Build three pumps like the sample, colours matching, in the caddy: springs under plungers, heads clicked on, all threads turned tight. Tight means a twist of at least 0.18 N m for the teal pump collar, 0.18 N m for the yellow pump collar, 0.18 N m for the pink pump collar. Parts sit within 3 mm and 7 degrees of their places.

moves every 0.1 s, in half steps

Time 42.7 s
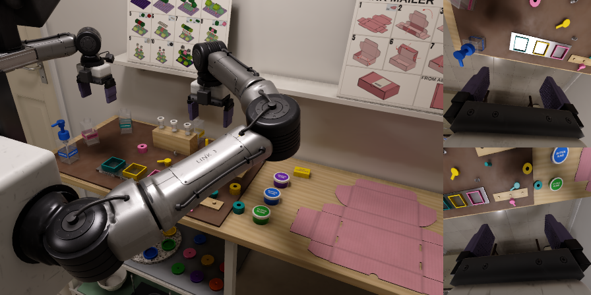C531 R494612472500600500591500458094e526578398 L402614516500600500591500458094e326581488

hold
L499508519
L499520548
L499530573
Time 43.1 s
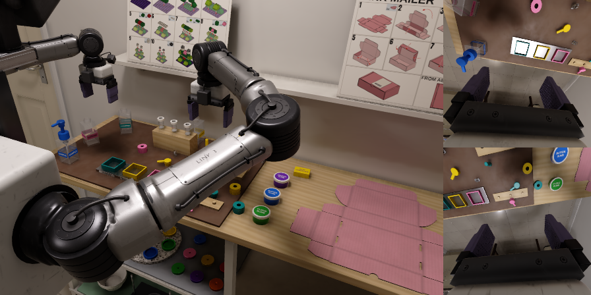C531 R494612471500600500591500458094e526578397 L401617523500600500591500458094e328582488

L497532583
L497530574
L497524556
L499514532
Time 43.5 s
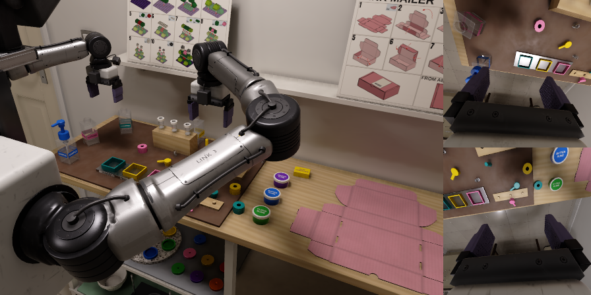C531 R494612472500600500591500458094e526578398 L401622536500600499591500458094e334586490

L499506514
hold
hold
hold
R500496500 L500500500e496492497
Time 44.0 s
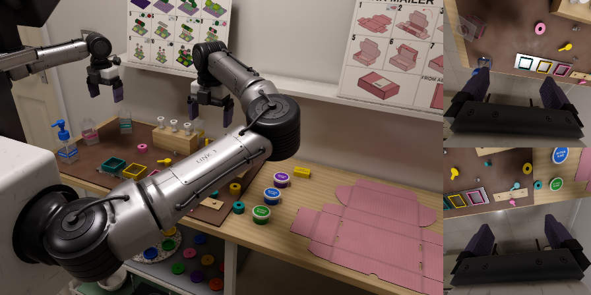C531 R494612472500600500591500458094e526578398 L401622537500600500591500458094e335587490

R500488500e500488500 L500502500e497488499
R500478500e500478500 Le498486501
R500474500e500474500 Le496486502
R500474500e500474500 L500498500e496486502
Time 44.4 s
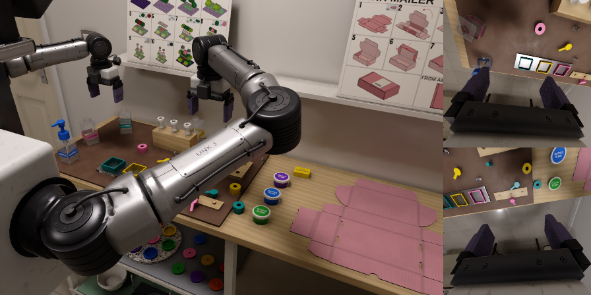C531 R494607472500600500591500458094e526575397 L401622537500600500591500458094e335584490

R500482500e500480500 Le498490501
R500490500 L500500500
R500498500
hold
hold
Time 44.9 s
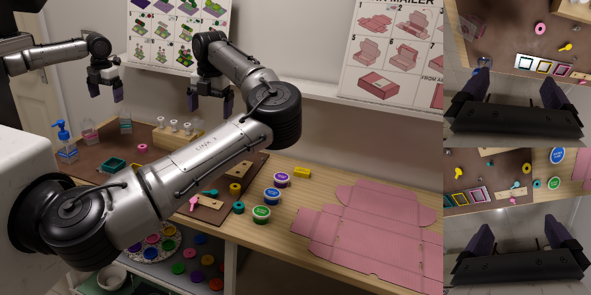C531 R494605471500600500591500458094e526572397 L401622537500600500591500458094e334583490

hold
L497500499
L494500501 B500499498
L488500502500498500500 B500498496
L483500502 B500498494
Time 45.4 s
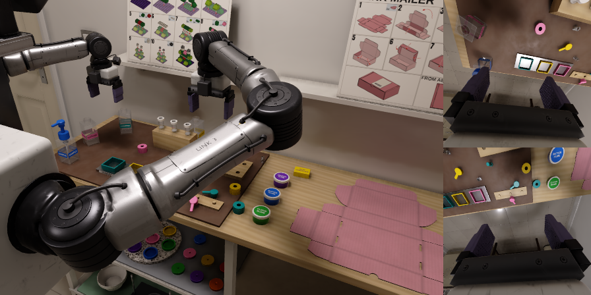C531 R495605471500600500590500457094e526572397 L401622537500600500591500458094e334583490

L477500503500496500500 B500497493
L471500505500496500500 B500496492
L468500504500496500500 B500496491
L463500504500496500500 B500495489
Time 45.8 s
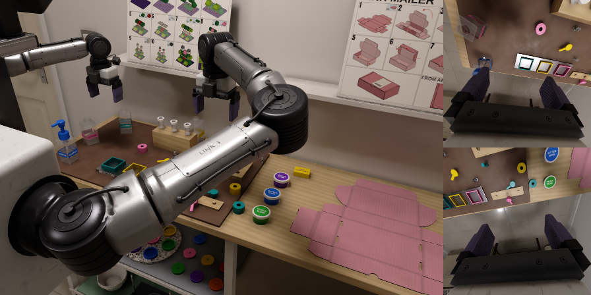C531 R498605468500600500589500455094e528572393 L400622537500600500591500458094e334583491

L459500504500494500500 B500494487
L453500505500494500500 B500494486
L450500504500494500500 B500493484
L445500507500494500500e457498492 B500493483
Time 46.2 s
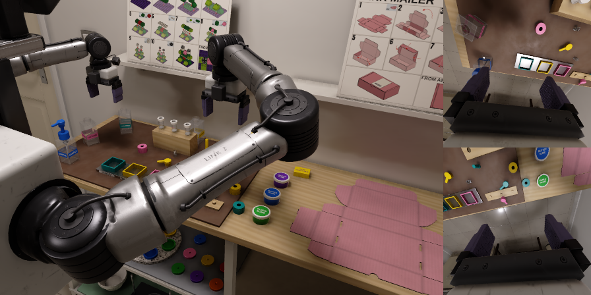C531 R505605462500600500588500452094e532572386 L400622537500600500591500458094e333584491

L440500507500492500500e453494489 B501492482
L438500507500492500500 B501492481
L433500507500492500500 B501491480
L429498504500492500500 B501490479
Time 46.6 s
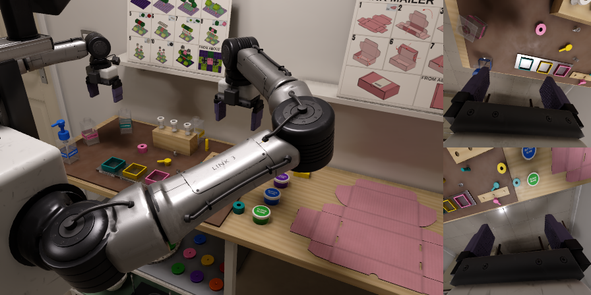C531 R513605455500600500585500447094e536572377 L400622537500600500591500458094e333584491

L426500506500492500500 B501490478
L426500506500490500500 B501490478
L421500506498490501500 B501490477
L417500506500490500500 B502489476
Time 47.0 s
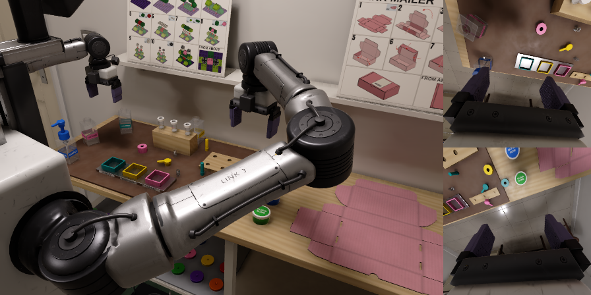C531 R523605445500600500581500442094e541572367 L400622537500600500591500459094e333585490

L419500505500490500500 B502489475
L417500506500490500500e439502476 B502488475
L413500504500490500500 B502488475
L412500505500490500500 B503489475
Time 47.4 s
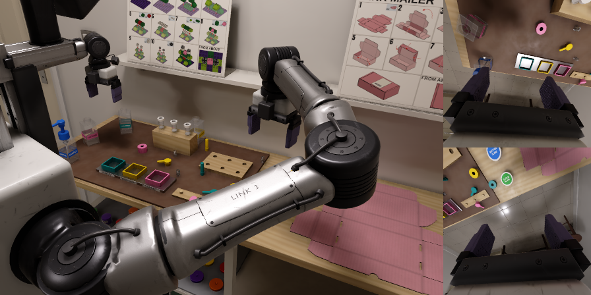C531 R533605434500600500577500436094e545572354 L400622537500600500591500459094e334587489

L413500504500490500500 B503489474
L412498505500490500500 B503489474
L412500502498488501500 B503488474
L412500502499488503500 B504488474
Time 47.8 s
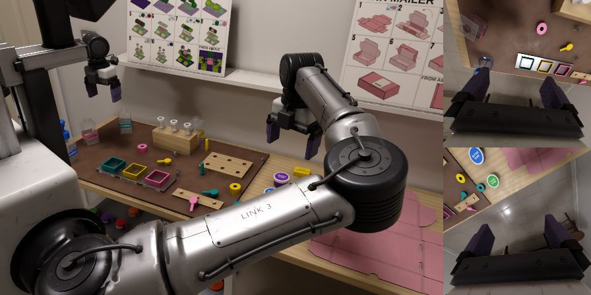C531 R542605424500600500572500431094e549572342 L399622537501600500591499458094e336589487

L414500501501490502500 B504489474
L415500503500490500500 B504490475
L414500501500490500500 B504490476
L417500502500490500500 B504490477
